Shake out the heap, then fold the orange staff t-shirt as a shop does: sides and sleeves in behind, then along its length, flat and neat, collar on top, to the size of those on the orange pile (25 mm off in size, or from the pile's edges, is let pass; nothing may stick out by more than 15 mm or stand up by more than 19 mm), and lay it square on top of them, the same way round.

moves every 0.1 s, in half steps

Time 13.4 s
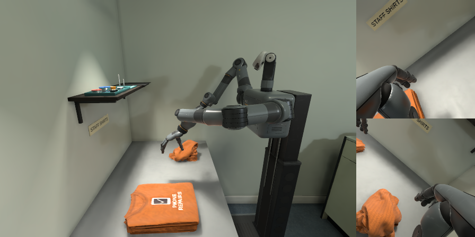C517 R541607578500600501400500498096t517487622i529606624m506607625r482607621e628497595 L495620483499600500600501503096t517513622i529394623m506393625r482393621e560547407

hold
L503496489
L506490471
L510482450
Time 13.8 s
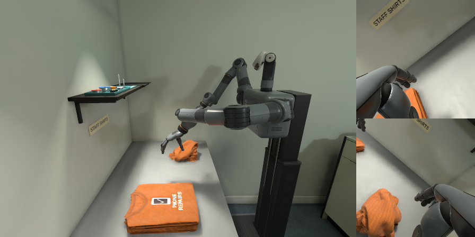C517 R541607578500600501400500498096t517487622i529606624m506607625r482607621e628497595 L496619479499600500600501503096t517513622i529394623m506393625r482393621e562546405

L517476433
L519474424
L518474423
L516474424
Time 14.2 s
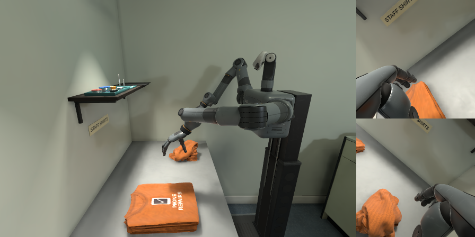C517 R541607578500600501400500498096t517487622i529606624m506607625r482607621e628497595 L499613462499600500600501503096t517513622i529394623m506393625r482393621e571542392

L516474424
L517472425
L516472424
L518472423
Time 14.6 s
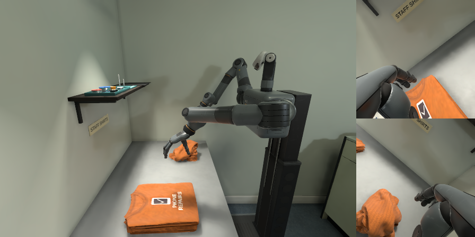C517 R541607578500600501400500498096t517487622i529606624m506607625r482607621e628497595 L503607446499600500600501503096t517513622i529394623m506393625r482393621e583538381

L518474423
L516474424
L516474424
L516472424
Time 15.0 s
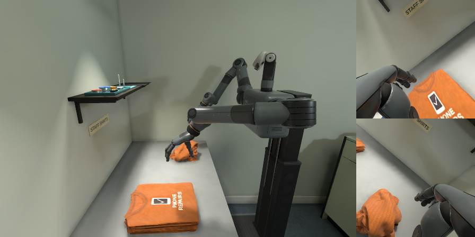C517 R541607578500600501400500498096t517487622i529606624m506607625r482607621e628497595 L507601429499600500600501503096t517513622i529394623m506393625r482393621e597535374

L516472424
L516474424
L516474424
L515474426
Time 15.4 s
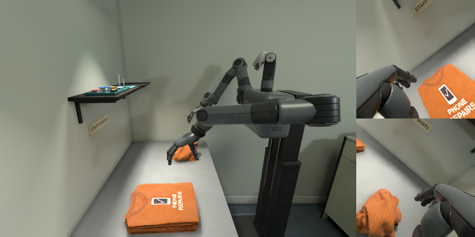C517 R541607578500600501400500498096t517487622i529606624m506607625r482607621e628497595 L510595412499600500600501503096t517513622i529394623m506393625r482393621e610532371

L515476434
L513480446
L509486460
L505494476
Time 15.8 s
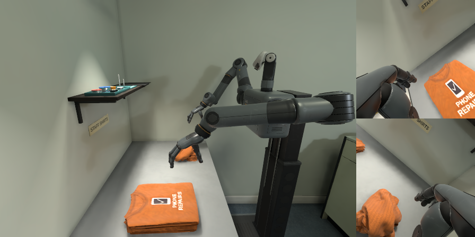C517 R541607578500600501400500498096t517487622i529606624m506607625r482607621e628497595 L513592401499600500600501503096t517513622i529394623m506393625r482393621e619530370

L501498490
hold
hold
R497500499
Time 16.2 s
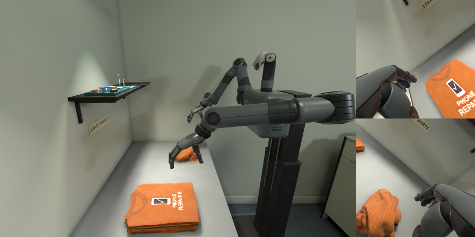C517 R541607578500600501400500498096t517487622i529606624m506607625r482607621e628497595 L513592400499600500600501503096t517513622i529394623m506393625r482393621e619530370

R487500498500506500500t500506502i499494501m500494500r501494500
R474500494500514500500t500511502i499489501m500488500r501488500
R458502492500522500500t500512501i499489501m500488500r501488500e452494489
R450506490500526500500t500512500i499488500m500488500r501489500e445502493
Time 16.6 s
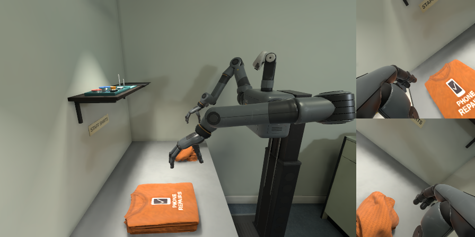C517 R534607576501600501400501510080t517499624i528595625m506595625r483595621e621496593 L513591401499600500600501503096t517513622i529394623m506393625r482393621e619530370

R447510489500528500500t500510500i499488500m500488500r501488500e443508494
R450512490501530502500t500501500i500499500m500499500r501494500e441512495
R452512489501528502500t500509500i500496500m500496500r501494500e442516496
R453514490501528502500t500502500r500498500e444522500
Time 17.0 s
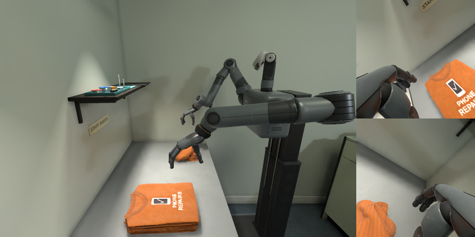C517 R523610574501600501405501531065t517507624i527587625m506589625r484586621e608498591 L513591400499600500600501503096t517513622i529394623m506393625r482393621e619530370

R456518491501528502500t500504500m500495500r500498500e447528501
R456520491500530500500t500504500i500498500m500498500e446532503
R457522490500528500500t500515499i500493500m500496500e449536504
R460524491499528503500t500500499i500499500m500499500e452542505
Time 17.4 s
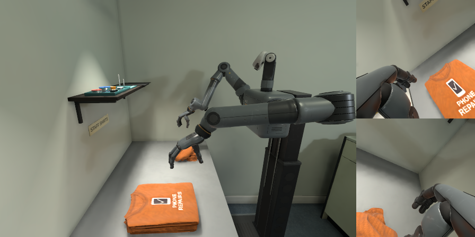C517 R513615572501600500414501551051t517516624i527581625m506584625r484585621e596505591 L513592400499600500600501503096t517513622i529394623m506393625r482393621e619530370

R461526493499528503500t500497500m500499500e453548506
R463526492501528502500e455554510
R464528491501528502500e458560511
R468528493498526501500e462564510
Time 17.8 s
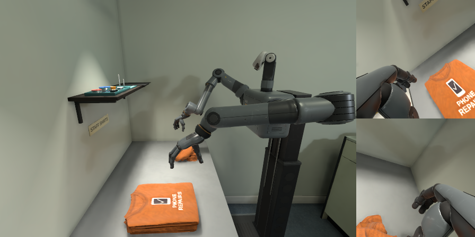C517 R505621570500600500427500569058t517510624i527583625m506584625r484585621e586516592 L513592400499600500600501503096t517513622i529394623m506393625r482393621e619530370

R482518497498516501500e480540509
Re495514503
R500498500501502502500
hold
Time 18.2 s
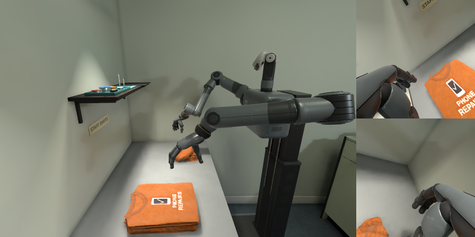C517 R504623570500600500431500573058t517509624i527583625m506584625r484585621e583521593 L513592401499600500600501503096t517513622i529394623m506393625r482393621e619530370

hold
hold
B500500501
B500500510
